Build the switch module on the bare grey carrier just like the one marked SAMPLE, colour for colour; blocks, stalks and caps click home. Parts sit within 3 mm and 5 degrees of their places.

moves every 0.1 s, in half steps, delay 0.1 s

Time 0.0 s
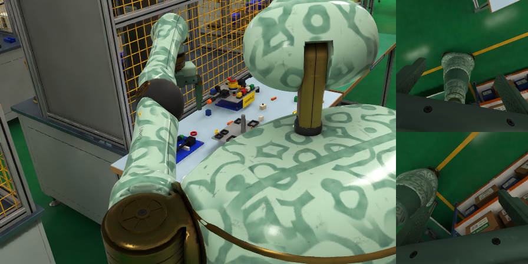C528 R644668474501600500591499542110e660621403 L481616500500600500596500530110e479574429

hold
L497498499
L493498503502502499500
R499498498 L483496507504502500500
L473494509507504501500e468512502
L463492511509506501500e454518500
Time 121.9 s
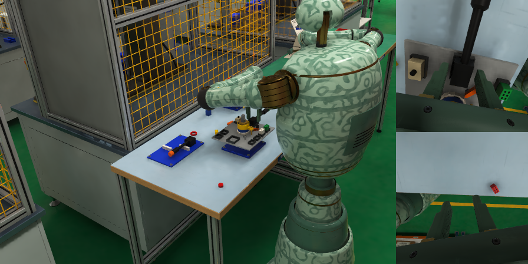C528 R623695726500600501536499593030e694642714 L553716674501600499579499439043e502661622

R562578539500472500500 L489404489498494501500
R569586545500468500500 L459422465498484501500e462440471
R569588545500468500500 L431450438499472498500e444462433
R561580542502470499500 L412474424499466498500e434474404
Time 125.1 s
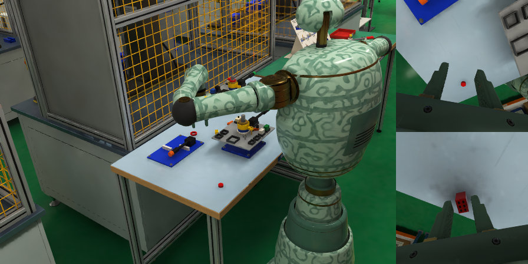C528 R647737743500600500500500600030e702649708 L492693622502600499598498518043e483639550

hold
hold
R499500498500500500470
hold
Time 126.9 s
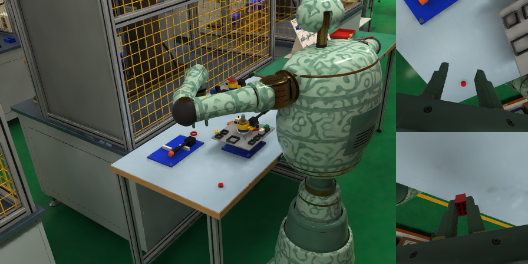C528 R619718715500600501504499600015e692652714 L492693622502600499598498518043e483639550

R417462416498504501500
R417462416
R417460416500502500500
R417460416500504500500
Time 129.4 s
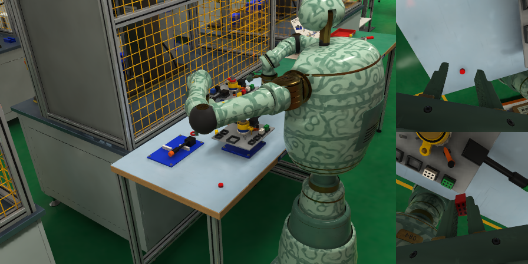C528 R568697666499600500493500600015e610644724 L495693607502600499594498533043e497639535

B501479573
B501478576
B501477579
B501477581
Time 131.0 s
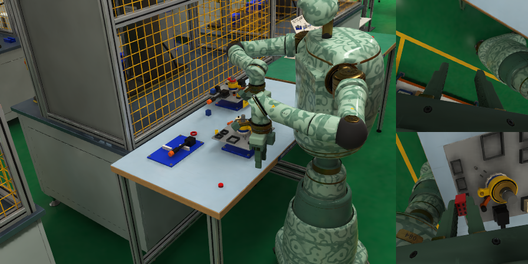C528 R551697640499600499422500563015e537644712 L545693548502600501540498592043e598639500

B500498508
hold
hold
R501518502
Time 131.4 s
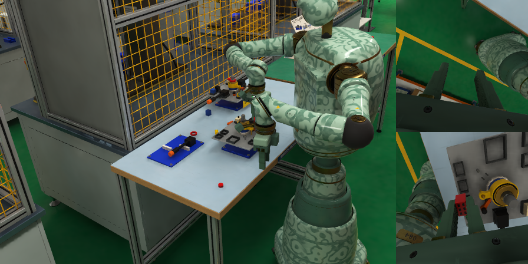C528 R551697639499600499421500561015e534644710 L547693546502600501537498593043e603639500

R502538504500502500500
R502550506
R502554506
R502548504
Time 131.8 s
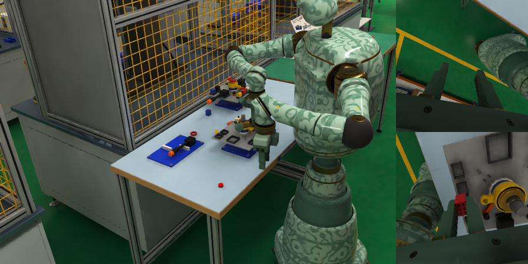C528 R551706640499600500421500562015e535650711 L547693546502600501538498593043e602639500

R503536501
R502518499498502501500
Re503512503
hold
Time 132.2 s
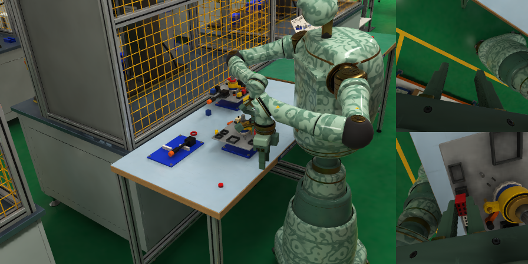C528 R551712640499600499422500562015e536656711 L547693546502600501538498593043e602639500

hold
R499506503501498491500
R499514503499498483500
R499518503499500487500
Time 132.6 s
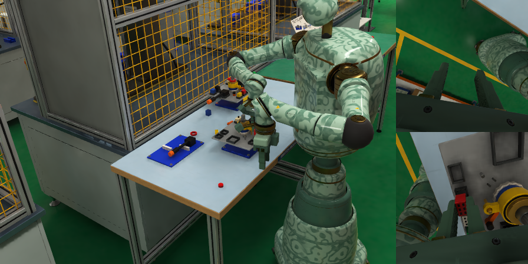C528 R551713641503600499421503562015e537657712 L547693546502600501538498593043e602639500

R498518501
R500512500
R499506498501500502500
R500508500500500511500
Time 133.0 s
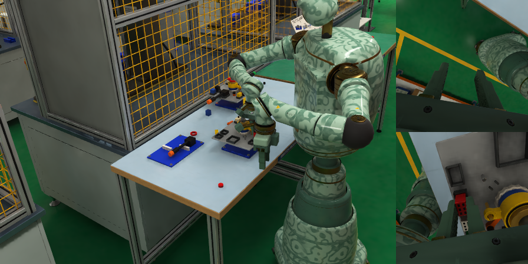C528 R550716641507600499422506562015e538660713 L547693546502600501538498593043e602639500

R501508502501500517500
R501504502501500513500
hold
hold
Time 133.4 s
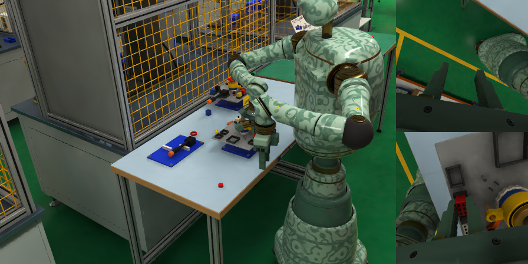C528 R551718641498600500421499562015e538661712 L547693546502600501538498593043e602639500

R501514502
R501524502
R501522502
hold
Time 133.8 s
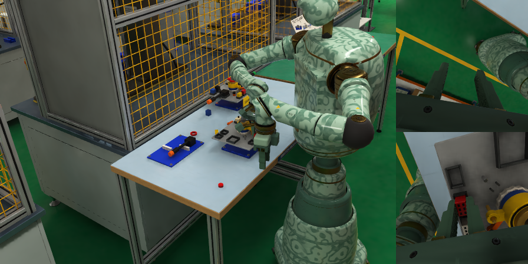C528 R551719640498600500421499562015e538661712 L547693547502600501538498593043e602639500

hold
R499508503
R499498503
R501496502e500502500
Re502502499
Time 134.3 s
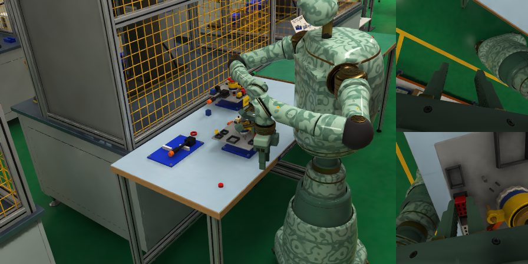C528 R551719640499600500421499562015e538661712 L547693546502600501538498593043e602639500

hold
hold
R501494502500500500515
hold
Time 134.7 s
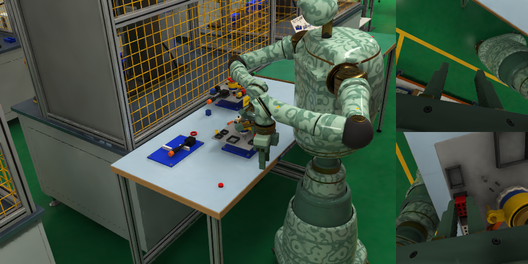C528 R551719640498600500421499562015e538662712 L547693546502600501537498593043e602639500

R501496502
hold
hold
hold
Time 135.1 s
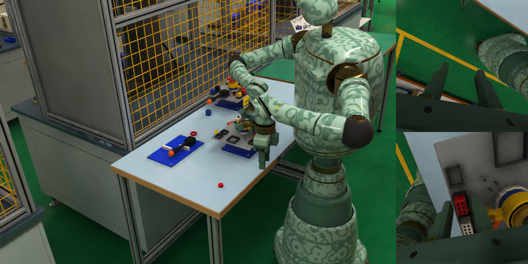C528 R550718641498600499421499562030e538661712 L547693547502600501538498593043e602639500

R501472502
R498442501
R481418501
R458414503502500499518e488436507
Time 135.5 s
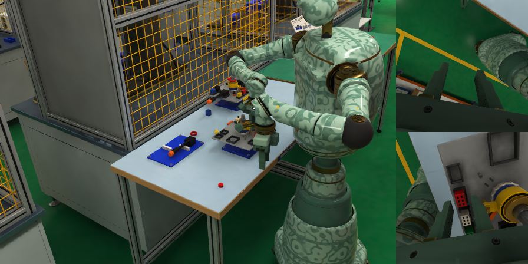C528 R550712641498600499421499562030e537656712 L547693547502600501538498593043e602639500

R419450508e497472514
R388496512
R375524528
R377532543
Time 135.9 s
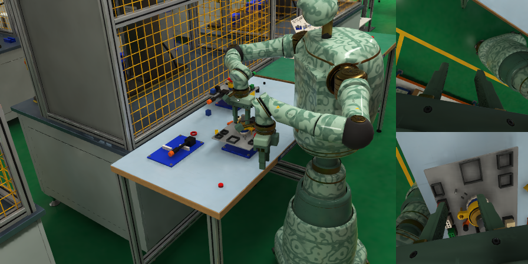C528 R531702643499600500421499562048e536649714 L547693546502600501538498593043e602639500

R386534559
R392536569
R394536579e517532525
R399536586
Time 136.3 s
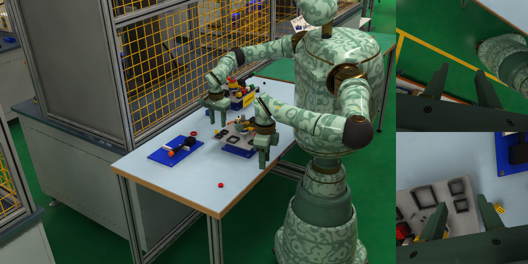C528 R507709656500600500421500562048e538655720 L547693546502600501538498593043e602639500

R409536593
R418536599
R431536609
R444536615
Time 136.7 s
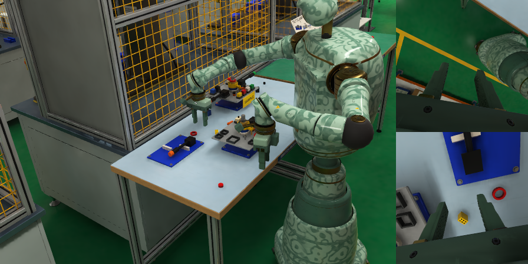C528 R488717676500600500421500562048e541659724 L547693546502600501538498593043e602639500

R460548601
R474558578
R488558544
R496550517
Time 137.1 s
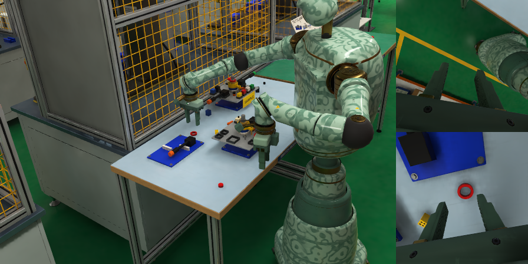C528 R481725694500600500421500562048e544663728 L547693547502600501538498593043e602639500

R502530504
R503512501
hold
hold
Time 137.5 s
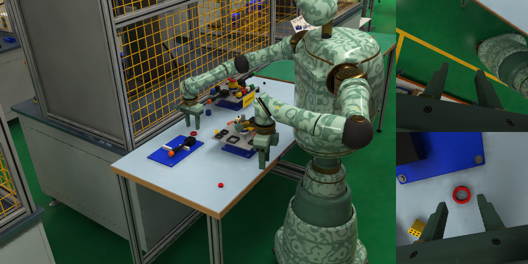C528 R480732696500600500421500562048e545666727 L547693546502600501538498593043e602639500

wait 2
R500498500
R499498498
hold
R500500500
